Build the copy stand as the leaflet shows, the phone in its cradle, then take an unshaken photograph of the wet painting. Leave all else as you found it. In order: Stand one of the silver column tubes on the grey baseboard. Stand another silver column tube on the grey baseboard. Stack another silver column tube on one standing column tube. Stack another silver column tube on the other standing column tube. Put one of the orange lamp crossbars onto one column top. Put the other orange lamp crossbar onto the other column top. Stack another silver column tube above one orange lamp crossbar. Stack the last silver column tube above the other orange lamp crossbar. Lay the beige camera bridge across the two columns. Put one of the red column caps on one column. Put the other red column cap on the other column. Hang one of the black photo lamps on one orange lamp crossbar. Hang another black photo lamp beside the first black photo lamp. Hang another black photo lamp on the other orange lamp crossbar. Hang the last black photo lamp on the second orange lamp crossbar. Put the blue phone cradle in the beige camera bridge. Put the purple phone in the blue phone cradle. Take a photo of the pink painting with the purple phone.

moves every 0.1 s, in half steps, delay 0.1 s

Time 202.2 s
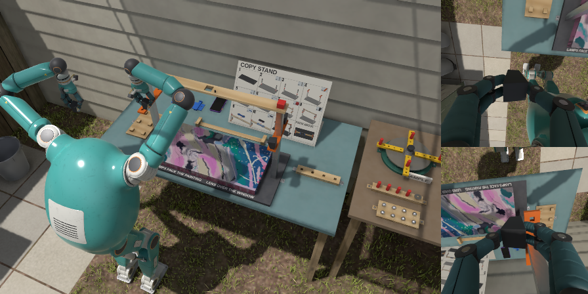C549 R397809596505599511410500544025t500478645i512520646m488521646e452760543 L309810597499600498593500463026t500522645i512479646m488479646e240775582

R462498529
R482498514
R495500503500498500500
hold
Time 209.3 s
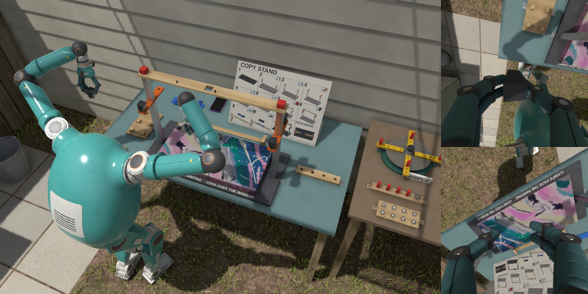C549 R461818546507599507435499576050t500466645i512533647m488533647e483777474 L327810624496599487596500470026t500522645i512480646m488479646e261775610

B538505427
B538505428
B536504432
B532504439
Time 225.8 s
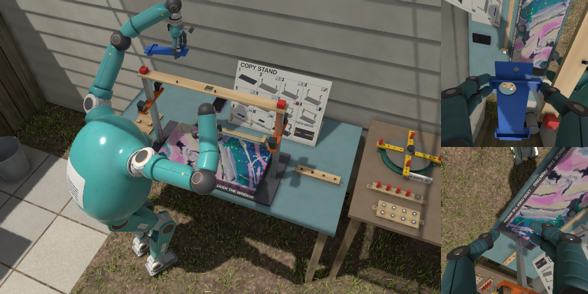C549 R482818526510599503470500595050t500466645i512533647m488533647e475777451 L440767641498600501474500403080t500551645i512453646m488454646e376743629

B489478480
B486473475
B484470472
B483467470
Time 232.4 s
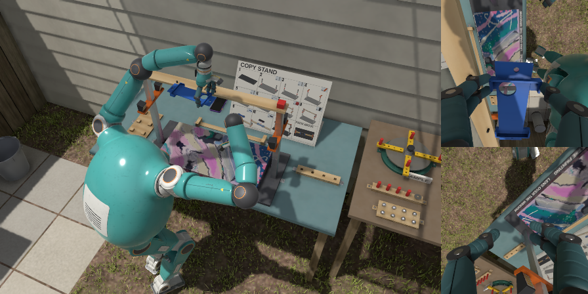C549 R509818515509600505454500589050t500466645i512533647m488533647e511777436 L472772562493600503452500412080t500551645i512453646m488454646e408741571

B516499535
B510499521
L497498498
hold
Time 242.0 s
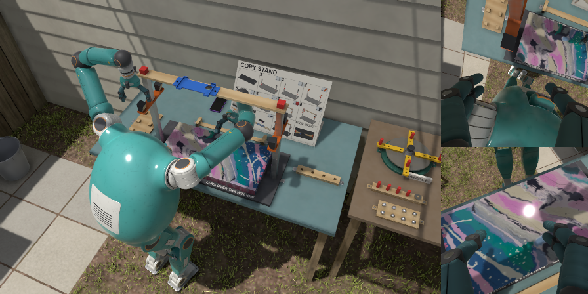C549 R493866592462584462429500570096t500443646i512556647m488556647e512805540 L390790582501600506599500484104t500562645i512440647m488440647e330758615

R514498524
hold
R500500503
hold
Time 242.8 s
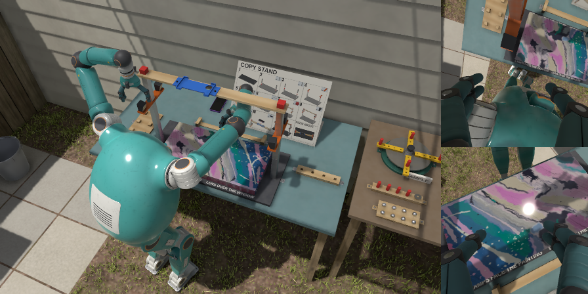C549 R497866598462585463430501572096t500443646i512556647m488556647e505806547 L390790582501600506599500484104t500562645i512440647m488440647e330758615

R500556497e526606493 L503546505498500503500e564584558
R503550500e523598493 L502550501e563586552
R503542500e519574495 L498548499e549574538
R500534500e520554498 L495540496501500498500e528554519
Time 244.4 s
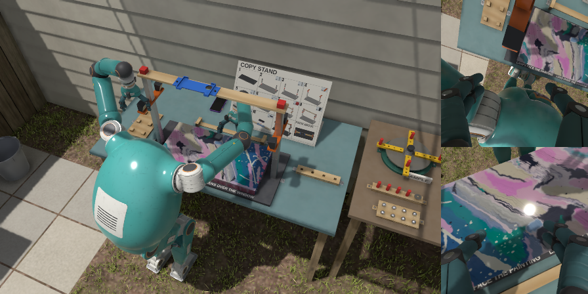C549 R494881603463585462428500569096t500443646i512556647m488556647e512834551 L388806583501600506599500488104t500562645i512440647m488440647e341782627

B513510557
B515512564
B517513571
B518514576
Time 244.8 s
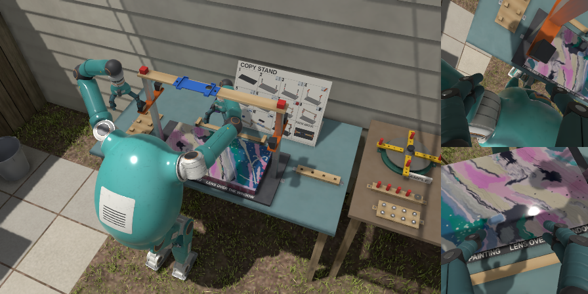C549 R474881628471585455416500554096t500443646i512556647m488556647e502834576 L373806588499600506600500507104t500562645i512440647m488440647e322782623

B519514578
B519514578
B518514577
B517513574
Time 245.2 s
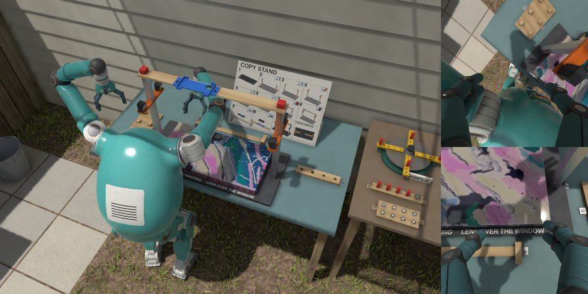C549 R447881650481585450407500536096t500443646i512556647m488556647e483834609 L356806591498600506596500527104t500562645i512440647m488440647e296782613

B516512568
B514511561
B512509553
B510507543
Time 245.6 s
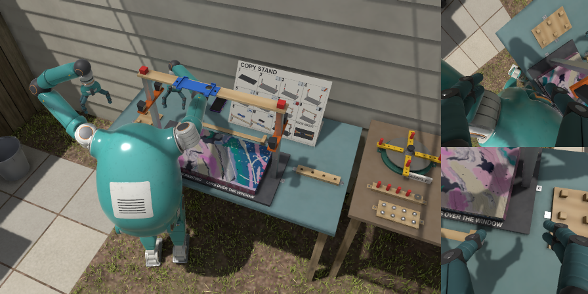C549 R413881667493585447401501514096t500443646i512556647m488556647e460834633 L337806590497600505588500548104t500562645i512440647m488440647e276782599

B508505531
B505503520
hold
hold
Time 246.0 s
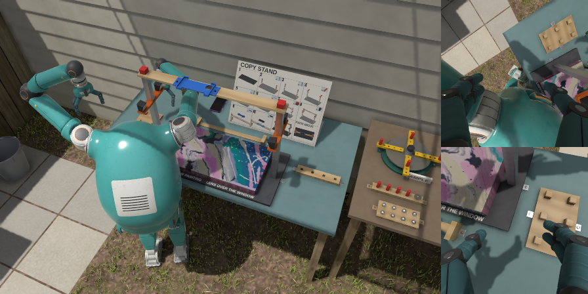C549 R399881672497585447400501506096t500443646i512556647m488556647e447834643 L331806588497600505584500555104t500562645i512440647m488440647e267782591

hold
R519500508503502500500e518492499 B500500501
R542502518507506501500e541482499
R566502526511510499500e562470495
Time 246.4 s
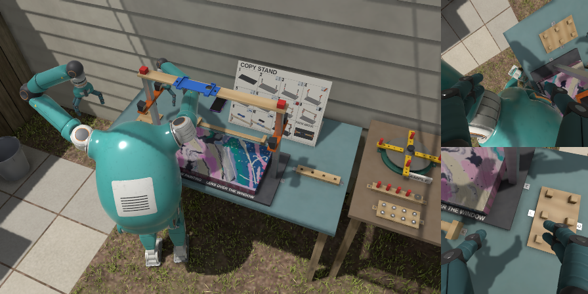C549 R402881673497586448400501507096t500443646i512556647m488556647e448834643 L331806588496600505583500555104t500562645i512440647m488440647e267782591

R582506531514512498500e570464492
R591512536516514500500e570474489
R589512539517516498500
R578516533515514497500
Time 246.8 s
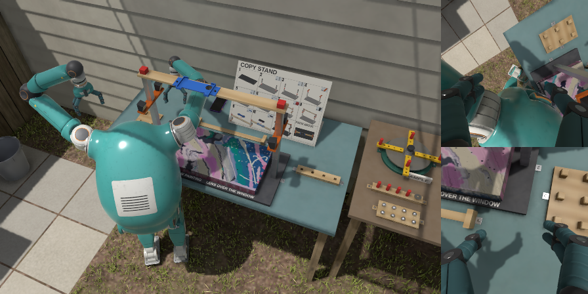C549 R419883680493590458401500516096t500443646i512556647m488556647e461828642 L331806588496600505583500555104t500562645i512440647m488440647e267782591

R565516528512512497500
R565516528512510497500
R571516530515510497500
R582518531518508494500
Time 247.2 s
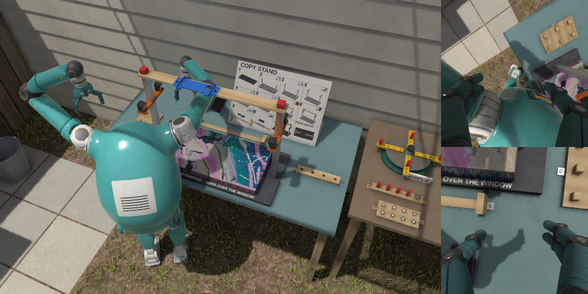C549 R434886687492594468403500525096t500443646i512556647m488556647e471828639 L331806588496600505583500555104t500562645i512440647m488440647e267782591

R589520532519506495500
R594520533519506495500e541494484
R594520533518506494500e536500480
R592518532518504494500
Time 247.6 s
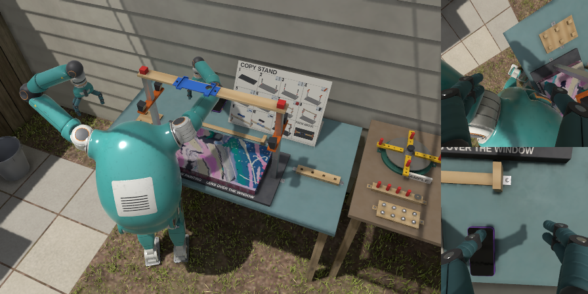C549 R451890693493598480404500529096t500443646i512556647m488556647e480828635 L331806588496600505583500555104t500562645i512440647m488440647e267782591

R593520530518504494500
R589520529518504494500
R582518529518504494500
R563514524515506494500
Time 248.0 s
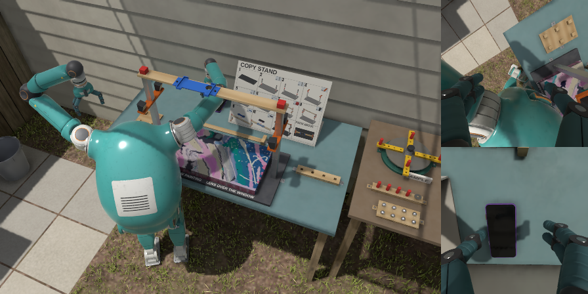C549 R473895701498600494406500533096t500443646i512556647m488556647e486829632 L331806588496600505583500555104t500562645i512440647m488440647e267782591

R542510515
R519506508504502498500
R505502504
hold
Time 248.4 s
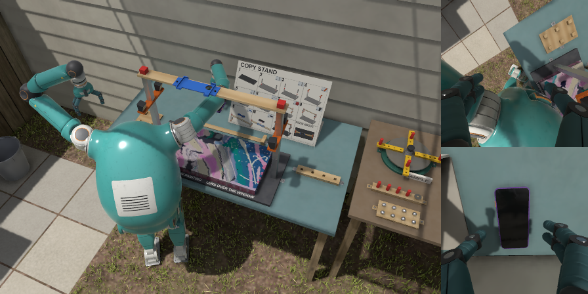C549 R480897704500600500406500535096t500443646i512556647m488556647e488830631 L331806588496600505583500555104t500562645i512440647m488440647e267782591

hold
hold
R501518498
R501538498
R501554498500502500500
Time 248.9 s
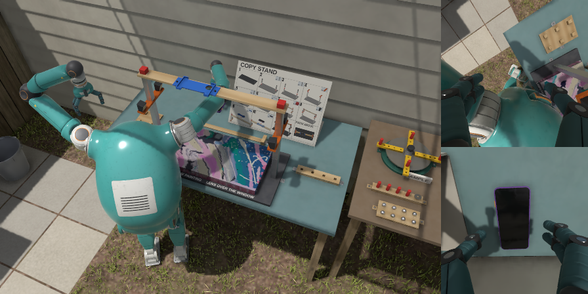C549 R480899704500600500406500535096t500443646i512556647m488556647e488831630 L331806588496600505583500555104t500562645i512440647m488440647e267782591

R501556498
R501550498
R501538498501502498500
R500522500
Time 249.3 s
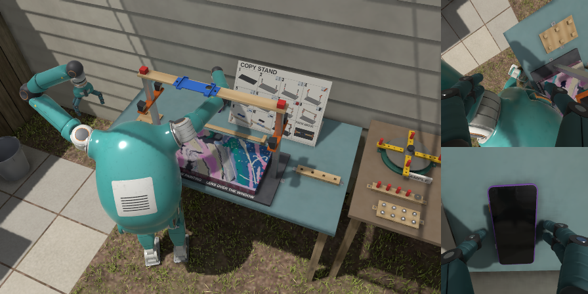C549 R481910704500600500407500536096t500443646i512556647m488556647e486836631 L331806588496600505583500555104t500562645i512440647m488440647e267782591

R500508500500500500500
hold
hold
Rt500507500i500496500m500496500
Rt500508500i500495500
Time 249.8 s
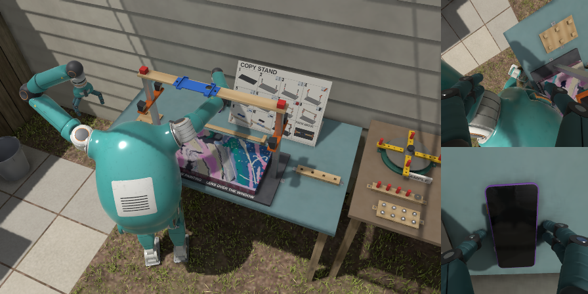C549 R481911704499600501407499536096t500443645i512556646m488556647e486838631 L331806588496600505583500555104t500562645i512440647m488440647e267782591

Rt500507500m500495500
R501506498i500494500m500495500
Rt500503500i500494500m500495500
Ri500494500m500494500
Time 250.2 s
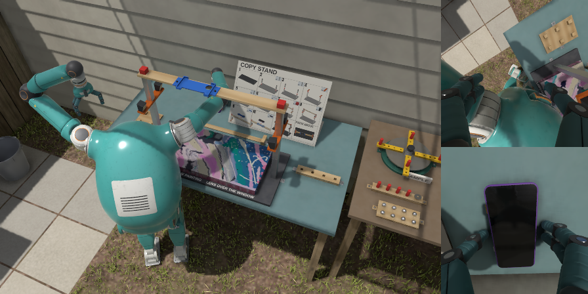C549 R480911704500600501407500536088t500447645i512552646m488553646e486838631 L331806588496600505583500555104t500562645i512440647m488440647e267782591

Rt500498500i500493500m500494500
Rm500494501
Ri500494501m500494501
Ri500494501m500494501
Ri500494500
Rm500495500
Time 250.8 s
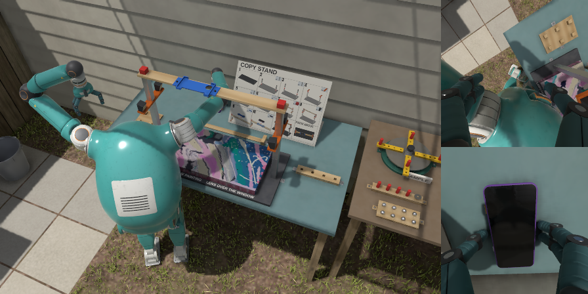C549 R480911704499600501407499536084t500446645i512546646m488549647e486838631 L331806588496600505583500555104t500562645i512440647m488440647e267782591

Ri500495500
Ri500495500
Ri500495500m500495500
Rm500495500
Rm500495500
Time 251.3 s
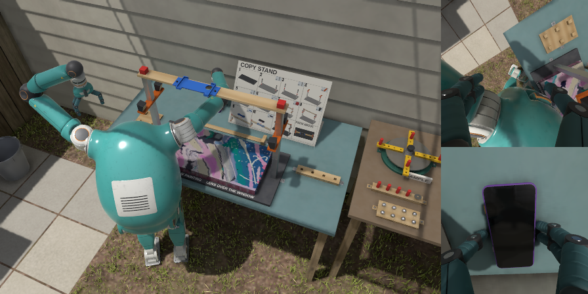C549 R480911704499600501407499536081t500446645i512542646m488546646e486838631 L331806588496600505583500555104t500562645i512440647m488440647e267782591

Ri500495500m500495500
Rm500495500
Ri500500501m500495501
Rm500495501
Rm500495500
hold
Rm500495500
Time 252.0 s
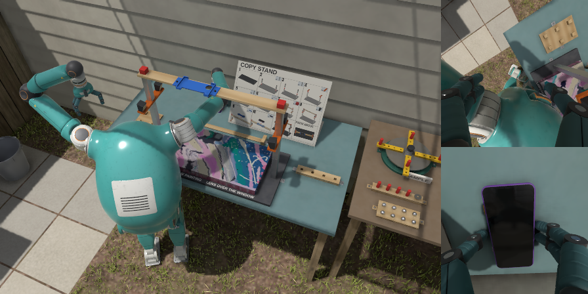C549 R480911704499600501407499536079t500445645i512542646m488542647e486838631 L331806588496600505583500555104t500562645i512440647m488440647e267782591

Rt500509500i500497500m500498500
Rt500518500i500490499m500492499
Rt500526498i500483498m500485498
Rt500525497i500481497m500481497
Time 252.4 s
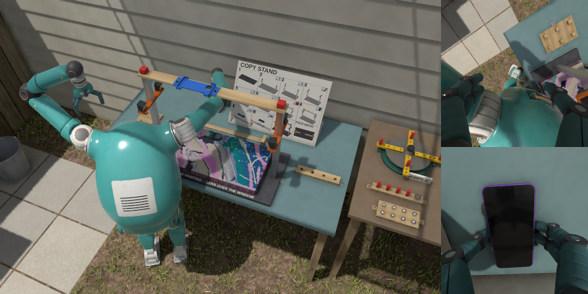C549 R480911704499600501407499536072t500451645i512540646m488540646e486838631 L331806588496600505583500555104t500562645i512440647m488440647e267782591

R501504498t500525497i500481498m500479497 L499498502
R500486497e504484501 L487492507502502501500e485492468
R495464493498498499500 L475486513505504504500e475482437
R472450481494490501500 L470482512506504502500e476482433
R446452462490482503500 L477484510504504501500e484488449
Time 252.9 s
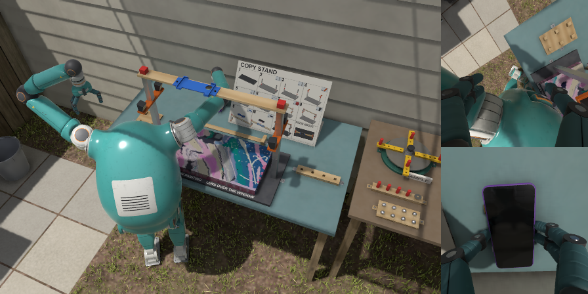C549 R480908704500600500407500536070t500452645i512540646m488540646e487835630 L328804589495600506584500554104t500562645i512440647m488440647e265780584

R426460455488478503500 L487492507e492492471
R420468450488476503500 L496498502502502501500
R416470452490474503500 L500500500
R415470453493474502500
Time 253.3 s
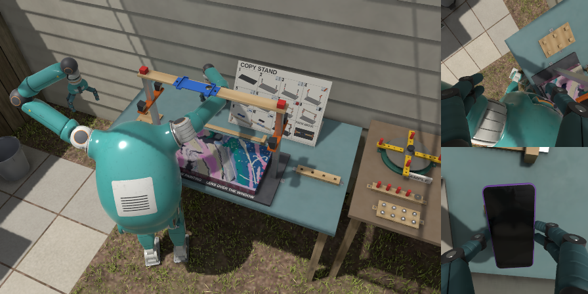C549 R466899694499600492402500521070t500452645i512540647m488540646e491830628 L325802591495600509585500552104t500562645i512440647m488440647e262778577

R412468456494476501500
R412468459497476500500
R410466462500478500500e482484514
R410464465502480501500e476482517
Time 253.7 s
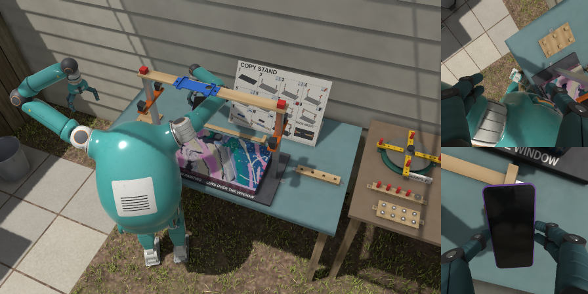C549 R450894685500599489400501505070t500452645i512540647m488540646e490828629 L325802591495599509585500552104t500562645i512440647m488440647e262778577

R409464470504482501500e474486517
R408464471504484501500e470488519
R410462472504488501500
R414462473504492501500
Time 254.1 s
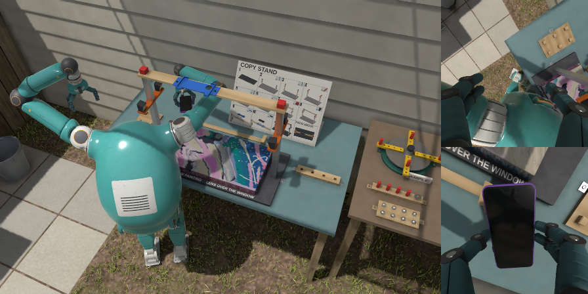C549 R428885677501600492401501489070t500452645i512540647m488540646e484825633 L325802591495599509585500552104t500562645i512440647m488440647e262779577

R427464476499498502500
R444472477493502499500
R460480479488506499500
R471484482487506500500
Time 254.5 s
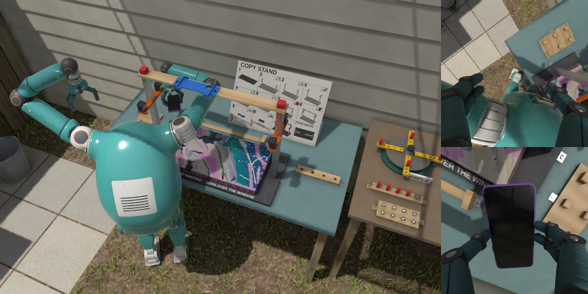C549 R413878672502600491401501486070t500452645i512540647m488540646e475823637 L325802591495599509585500552104t500562645i512440647m488440647e263779577

R484490488492504501500
hold
hold
R500500500
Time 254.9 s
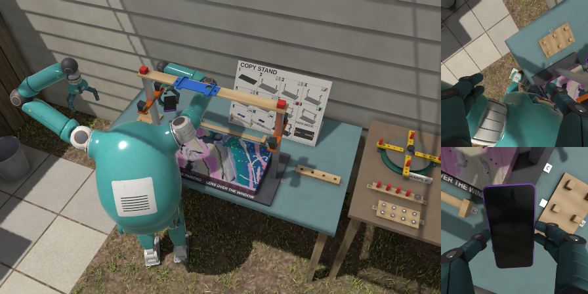C549 R409876669502599486401500490070t500452645i512540647m488540646e472823639 L325802591495599509585500552104t500562645i512440647m488440647e263779577

B500500499
B500500494
B498500484
B497501472
B496501460
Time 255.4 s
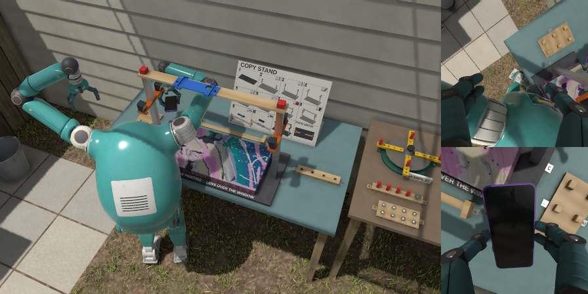C549 R411876668501599485400500492070t500452645i512540647m488540646e474823637 L326802592495599509586500550104t500562645i512440647m488440647e263779580

B494501449
B493501441
B493502434
B492502428
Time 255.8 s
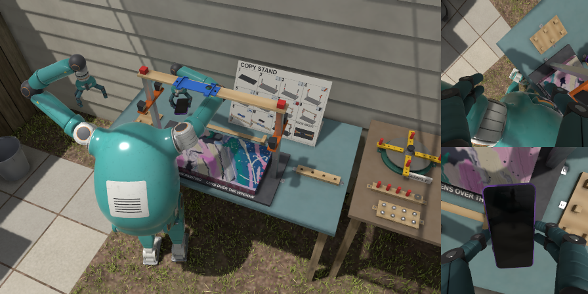C549 R430876661499599486400500506070t500452645i512540647m488540646e487823621 L334802598496599509593500537104t500562645i512440647m488440647e271779595

B492502423
B492502421
B491502421
B491502424
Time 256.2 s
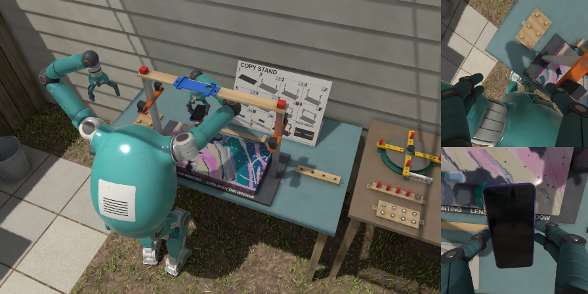C549 R457876645496599486404500528070t500452645i512540647m488540646e504823593 L349802604498599510599500516104t500562645i512440647m488440647e286779616

B492502427
R500498500498500499500 B493502432
B493502439
B494501448
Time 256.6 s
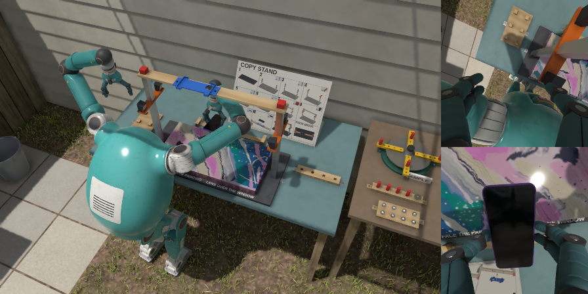C549 R478876623493599487413500548070t500452645i512540647m488540646e512823562 L364802607501599510600500494104t500562645i512440647m488440647e306779632

B496501458
B497501469
B498500480
hold
